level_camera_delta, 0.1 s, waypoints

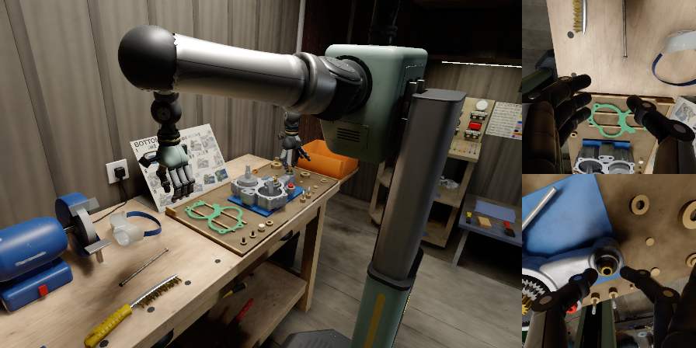R 156 503 1262, 4 100 2, 79 -4 62, 26, tips 0 -23 145, 23 100 131, 0 21 147, -23 102 130. L -236 400 761, 1 100 0, -79 1 61, 42, tips 0 31 144, 23 -30 146, 0 -29 146, -23 -29 146. Base. Camera 632, 2 40 92, 100 -4 0

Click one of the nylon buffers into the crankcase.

R500494500500500500499t500500500i500502498m500501500r500500500 L500500500500499499501t500501500i500500500m500500500r500500500 B500500500
